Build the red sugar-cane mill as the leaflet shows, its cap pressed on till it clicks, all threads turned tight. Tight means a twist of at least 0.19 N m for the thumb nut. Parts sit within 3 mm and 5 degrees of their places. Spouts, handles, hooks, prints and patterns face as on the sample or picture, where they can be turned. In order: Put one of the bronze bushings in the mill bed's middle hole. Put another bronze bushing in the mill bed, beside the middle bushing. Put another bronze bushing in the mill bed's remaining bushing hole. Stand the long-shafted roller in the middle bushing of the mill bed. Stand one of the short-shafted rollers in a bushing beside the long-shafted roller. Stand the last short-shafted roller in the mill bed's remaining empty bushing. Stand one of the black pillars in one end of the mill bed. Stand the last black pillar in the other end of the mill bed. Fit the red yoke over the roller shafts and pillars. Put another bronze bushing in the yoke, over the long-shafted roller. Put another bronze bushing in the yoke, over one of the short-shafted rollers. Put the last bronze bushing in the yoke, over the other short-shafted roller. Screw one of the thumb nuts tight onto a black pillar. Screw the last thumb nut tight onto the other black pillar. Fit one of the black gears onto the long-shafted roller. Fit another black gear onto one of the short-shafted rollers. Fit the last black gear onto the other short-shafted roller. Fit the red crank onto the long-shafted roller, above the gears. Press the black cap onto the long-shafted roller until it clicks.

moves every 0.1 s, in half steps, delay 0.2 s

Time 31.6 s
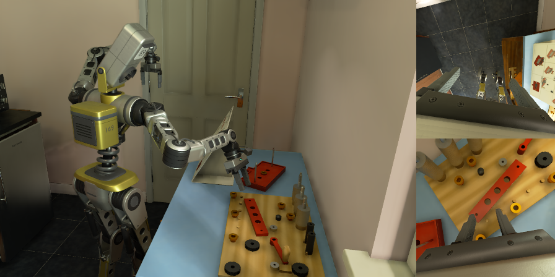C520 R541667555537588471442498419045e474612516 L420601732500600500585500448110e355559705

R467540432499534496500e478456487
R474532443499526496500e485454490
R480522458499520496500e493468496
R488512478e500480500
Re502492501
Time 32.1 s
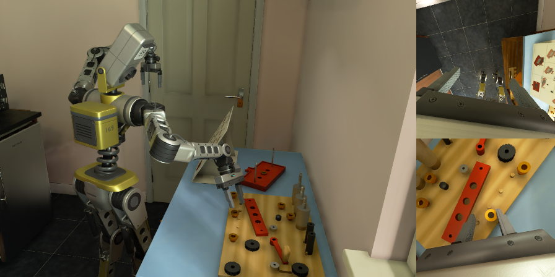C520 R533676539531587461422500438045e467604513 L420601732500600500585500448110e355559705

hold
hold
hold
hold
R502510501500502500500
R502520501e518494505
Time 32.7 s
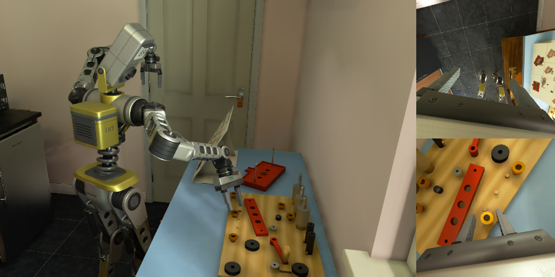C520 R533676538531587461421500438045e467603513 L420601732500600500585500448110e355559705

R500524500e521488507
R499522498e516492506
R500512500e509498504
Re504494501
hold
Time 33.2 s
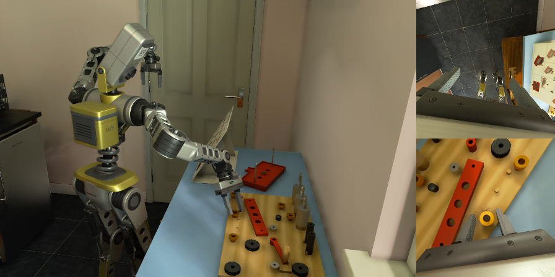C520 R533682538530587460421500439045e471601514 L420601732500600500585500448110e355558705

R500500500500500500460
R500500500500500500460
R500500500500500500460
R500500500500500500490
R500500500500500500490
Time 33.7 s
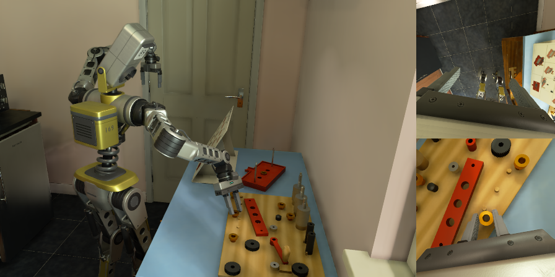C520 R533682538530587460421500439030e472601514 L420601732500600500585500448110e355559705

R500500500500500500490
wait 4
R506484513500494500500
R514466529500486500500
R526454549500476500500
R535450565500468500500e522498506
R539450572500464500500
R537450575500464500500
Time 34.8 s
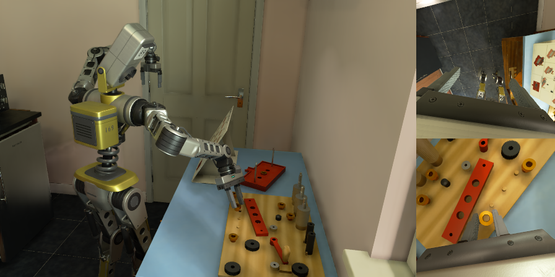C520 R537674546536587465430500429030e475599515 L420601732500600500585500448110e355559705

R536452571500464500500
R537458567500464500500
R538464562500464500500e529504515
R538470562500466500500e532508518
R548478570500468500500e545504529
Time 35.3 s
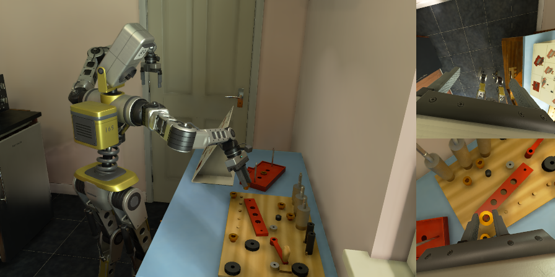C520 R547661566545587479458500409030e484598519 L420601732500600500585500448110e355559705

R559486579500470500500e559504540
R566500581502468499500
R567512579502466499500
R560520577500464500500
R550522576499464498500
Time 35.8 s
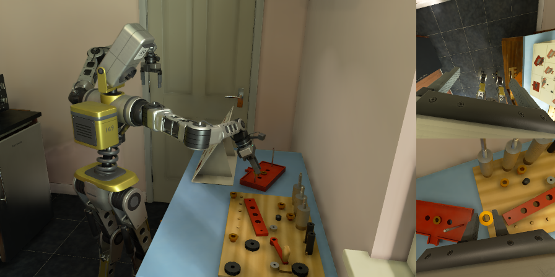C520 R563658586549587494488500401030e499599530 L420601732500600500585500448110e355559705

R537522573501464498500
R526522572502464499500
R513522571500464500500
R505522571500466500500
R505526578500466500500
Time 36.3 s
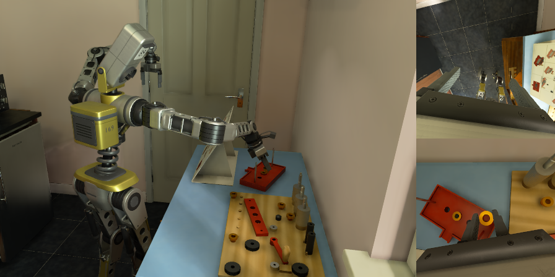C520 R574664607548587511522500402030e509600543 L420601732500600500585500448110e355559705

R511530584500466500500
R512528575502466499500
R515524562502466499500
R520522559500464500500
R523524560500466500500e519508555
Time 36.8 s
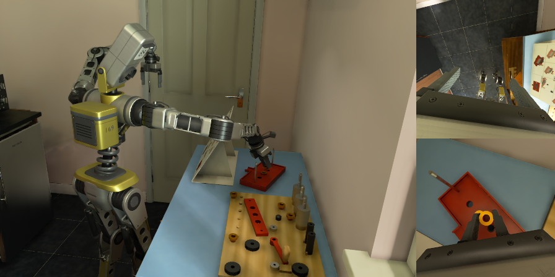C520 R576671628542587526552500415030e517602556 L420601733500600500585500448110e355559705

R521520552502472499500e516504552
R515514539501480498500
R507508519499490498500
hold
hold
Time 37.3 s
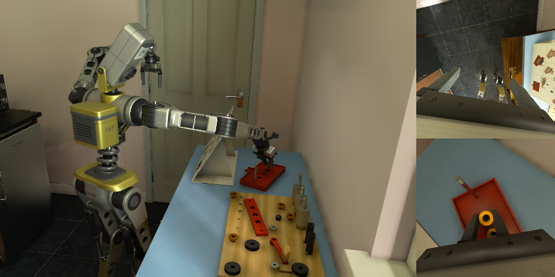C520 R581677641535587536572500431030e520604568 L420601732500600500585500448110e355558705

hold
R500500500
hold
R498504501
R498508501
R498512501
R498512501
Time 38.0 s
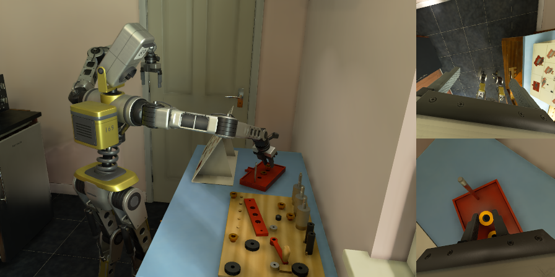C520 R581677641535587536572500431030e520604568 L420601732500600500585500448110e355558705

R498510501
R500514500
R499518498499498502500
R498520499
R498524499
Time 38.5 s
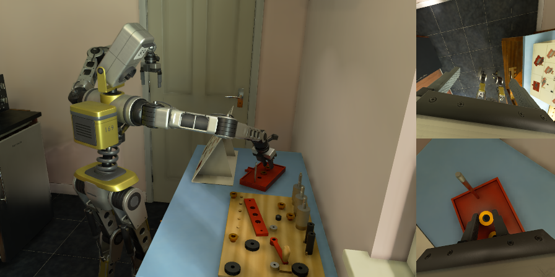C520 R581679641535586537572500431030e520605569 L420601732500600500585500448110e355558705

R498526499
R498528499
R498528499
R502504501500500500500
R500502500499500502500
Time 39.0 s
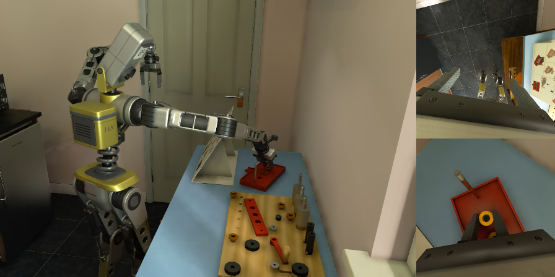C520 R581680642535586537573500431030e520605569 L420601732500600500585500448110e355558705

hold
R500502500
hold
hold
R497510497498500501500
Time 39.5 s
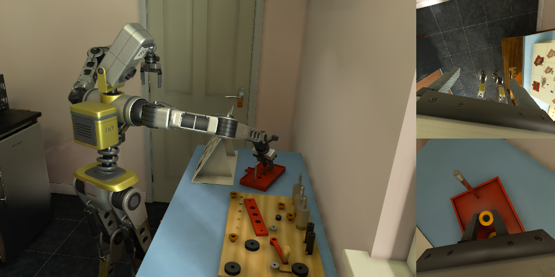C520 R581680642534586537573501431030e520605569 L420601732500600500585500448110e355558705

R495518495496500501500
R493528496
R490536494495500505500
R490544494
R490546494493500506500
hold
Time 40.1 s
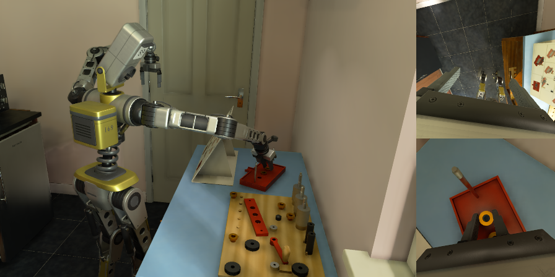C520 R581681641535586537572500431030e520606569 L420601732500600500585500448110e355558705

R490540494
hold
hold
R495522495495500504500
R497506497496500501510
R498504499498500501509
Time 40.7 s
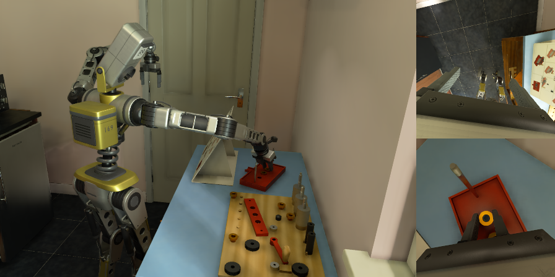C520 R581682641536586537572500431030e520606569 L420601732500600500585500448110e355559705

R500500500
hold
R499496498
R501476487499506502500
R502456468498512507500
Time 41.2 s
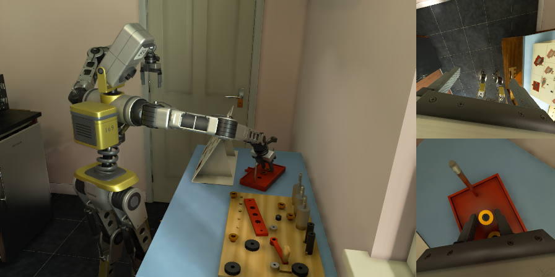C520 R580682641536586536572499431040e520606568 L420601732500600500585500448110e355558705

R506452440497520511500
R508462417496528516507
R511480406495532518500
R515496403495532518500
R513506403494532516500
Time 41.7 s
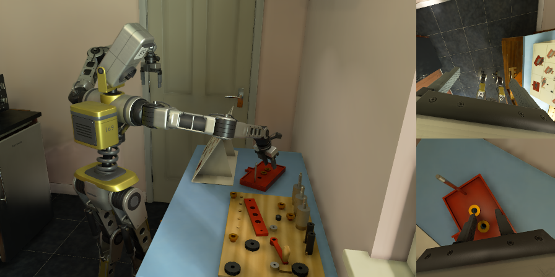C520 R582672626533590528559503419046e517602558 L420601732500600500585500448110e355558705

R508508402494534516500
R504508401495534518500
R502508400495534518500
R498508401493532519500
R494506402493532519500
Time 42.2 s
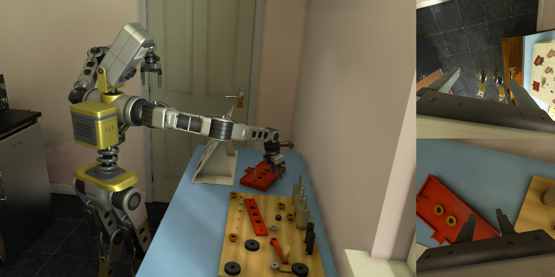C520 R584673599523596514530507405046e514601550 L420601732500600500585500448110e355558705

R489508401495534518500
R487508400494534516500
R489510401494532516500
R491510405495532518500
R494510425495526514500
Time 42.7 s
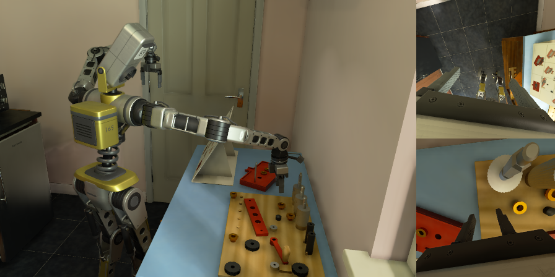C520 R582675572510599503497504400046e511600546 L420601732500600500585500448110e355558705

R498508447496518509500
R500504471497510505500
R501502489
hold
hold
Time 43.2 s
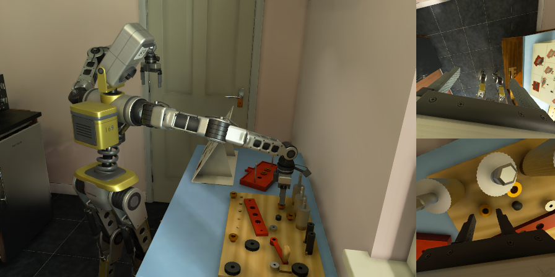C520 R581677556500600499479499402046e512601547 L420601732500600500585500448110e355558705

R501512502
R501524504501500502500
R501526502
R500522500500500500500
R500512500
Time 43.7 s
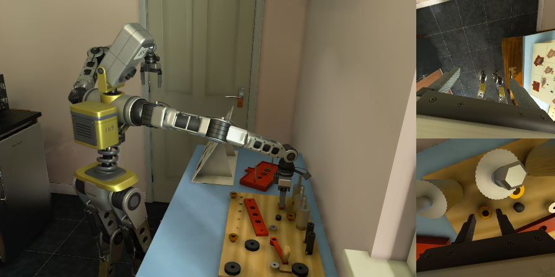C520 R581681556499600499479499402046e514602550 L420601732500600500585500448110e355558705

hold
hold
R500500500500500500460
R500500500500500500460
R500500500500500500460
R500500500500500500490
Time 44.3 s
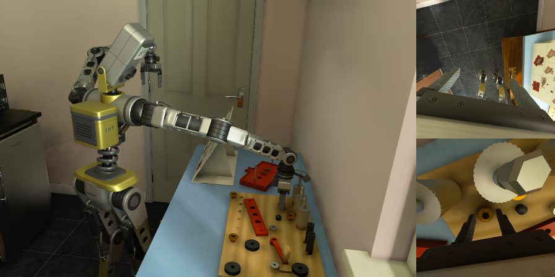C520 R581683556500600500479500402031e514602550 L420601732500600500585500448110e355558705

R500500500500500500490
R500500500500500500490
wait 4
R498482515500496500500
R493466533500492500500
R485464560500486500500
R481470582500482500500
R479480597500478500500
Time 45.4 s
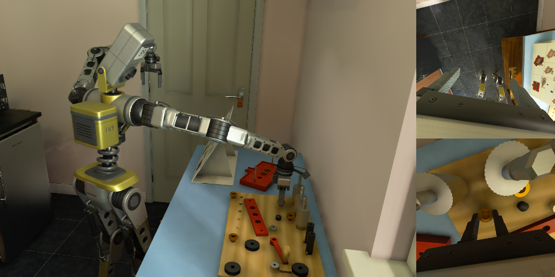C520 R580678561500600499483499401030e512601548 L420601732500600500585500448110e355558705

R478490600500478500500
R478494601501478502500
R478494600502478501500
R476496600502478499500
R475500598500480500500
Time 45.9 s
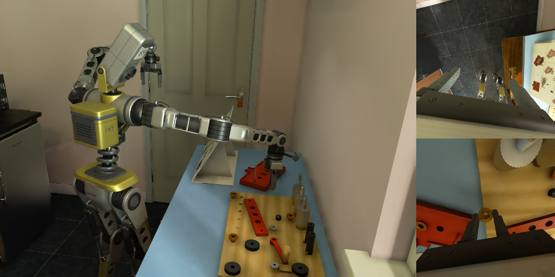C520 R574674588500600499504499400030e515601552 L420601732500600500585500448110e355558705

R479510597500478500500
R480518593501478502500
R483520575500482500500
R488516553502488499500
R493508527502494499500
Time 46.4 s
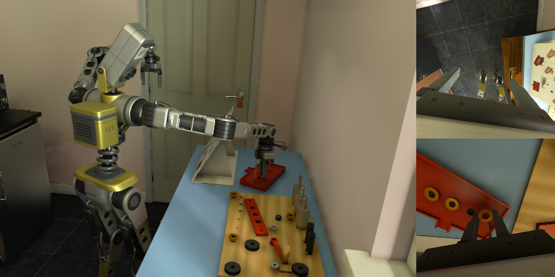C520 R568676614499600499524500403030e519604565 L420601732500600500585500448110e355558705

hold
R500500500
R500500500
R500502500
R500506500e504494507
R502514499
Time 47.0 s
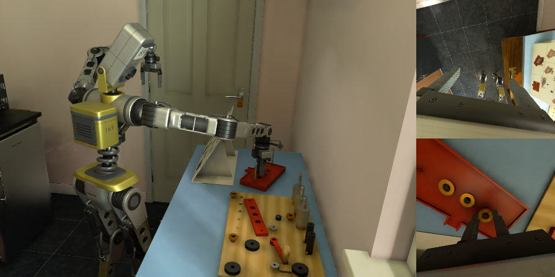C520 R566678619500600500528500404030e520605567 L420601732500600500585500448110e355558705

R500516500500500500500
R498518499
R498520499499500502500
R496524499
R495526497
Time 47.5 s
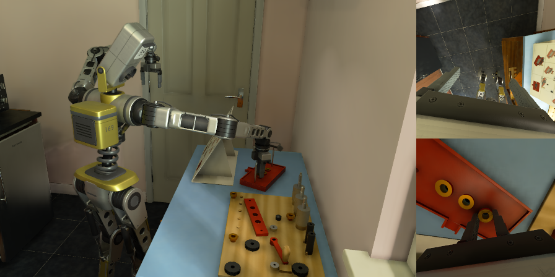C520 R566681619500600500528500404030e520605569 L420601732500600500585500448110e355558705

R493526498
R493532498
R491538498499500504500
hold
R491538496
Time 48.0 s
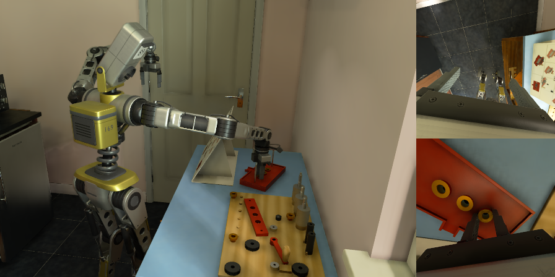C520 R566683619500600500528500404030e520606569 L420601732500600500585500448110e355558705

hold
hold
R496520499
R500504500499500502510
R500502500500500500508
R500500500
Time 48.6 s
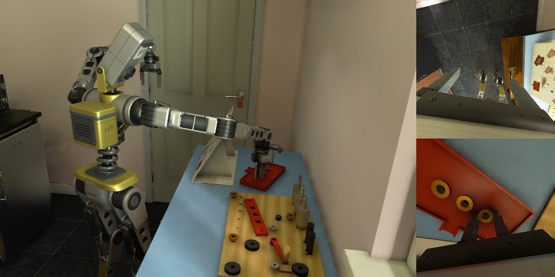C520 R566683619499600500528501404032e520606569 L420601732500600500585500448110e355559705

hold
R500496500
R501476498
R505456488499502498490
R515448465501506489500
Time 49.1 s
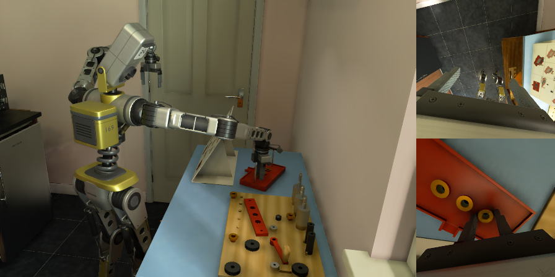C520 R566683619500600500528500404038e520605568 L420601732500600500585500448110e355558705

R526450443502512483500
R534454426502516479500
R536458420502518477500
R535460418500518477500
R537460417502518477500
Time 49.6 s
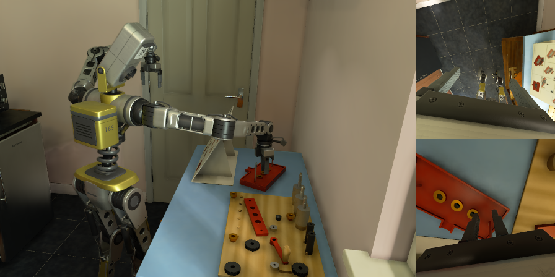C520 R573669605514599501518499402028e515600552 L420601732500600500585500448110e355558705

R537460415501518475500
R537460415501518475500
R537460417502518477500e469500455
R540462419500518477500
R555470427500516479500
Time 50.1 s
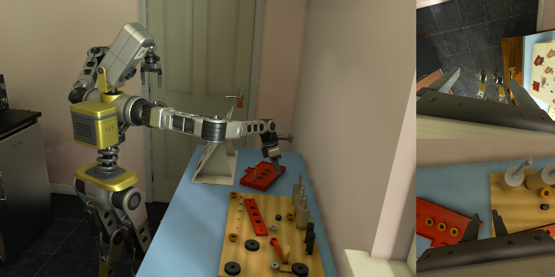C520 R583658582536593498500498400028e506598538 L420601732500600500585500448110e355559705

R567482442502512483500
R563496464499508490500
R550502484
R528502495499500498500
R508502500
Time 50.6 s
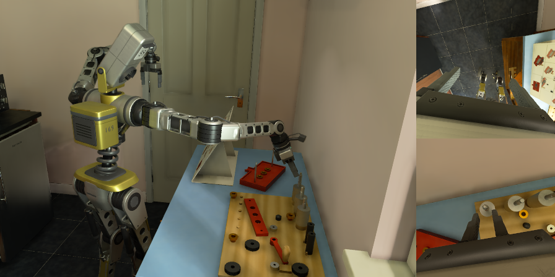C520 R598652567549587494488500401028e507598539 L420601732500600500585500448110e355559705

hold
hold
hold
hold
R498516501
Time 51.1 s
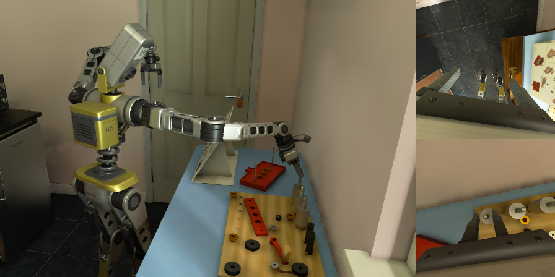C520 R600653567549587494488500401028e507598540 L420601732500600500585500448110e355559705

R498530501
R500536500499500498500
R500536500
R500534500
R499528498
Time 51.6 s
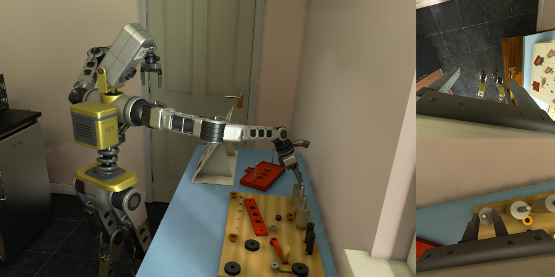C520 R600660567550586494488500401028e508599541 L420601732500600500585500448110e355559705

R500516500
hold
hold
R500500500500500500472
hold
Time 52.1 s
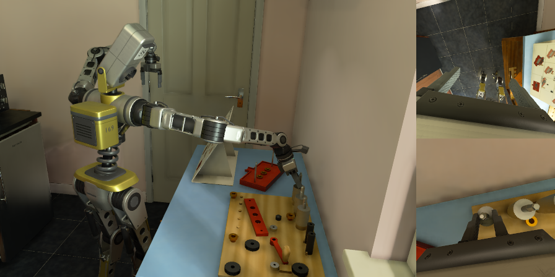C520 R600664567550586494488500401028e508599541 L420601732500600500585500448110e355559705

hold
hold
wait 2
R497472503
R494448514500496500500
R482442547502486499500
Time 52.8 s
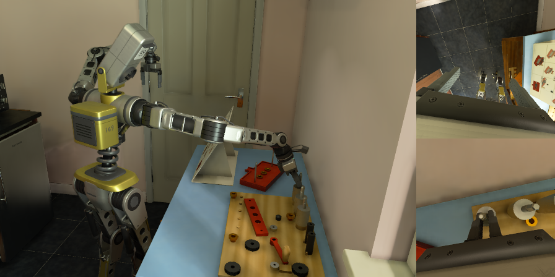C520 R600664567550587494488499401013e508599541 L420601732500600500585500448110e355559705

R467454584502476499500
R459474600499472498500
R458492605500470500500
R458502605500470500500
R456502605502470499500
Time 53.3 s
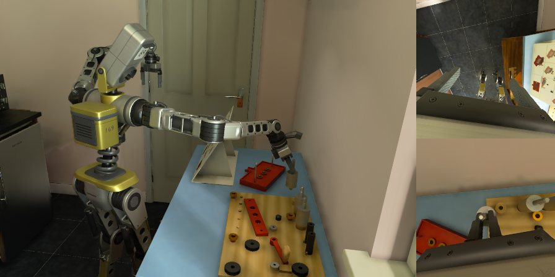C520 R592654585550587503506499400013e508598541 L420601732500600500585500448110e355559705

R456502605502470499500
R456502605500470500500
R456506603500470500500
R457508599502472499500
R466506582502476499500
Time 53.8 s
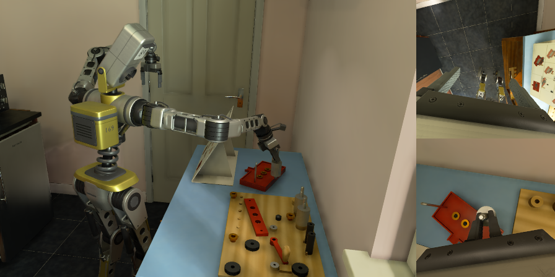C520 R581655614547587517534500406013e513600548 L421601732500600500585500448110e355559705

R475504559499482498500
R487502528499490498500
R494498508
hold
hold
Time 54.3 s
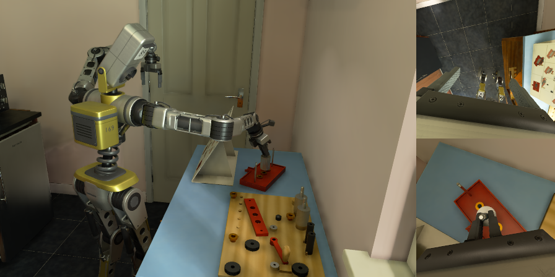C520 R574658630544587525550499413013e515601554 L421601732500600500585500448110e355559705

R500496500
hold
R498498501
R498502499501500502500
R498506499501500504500
R498506501
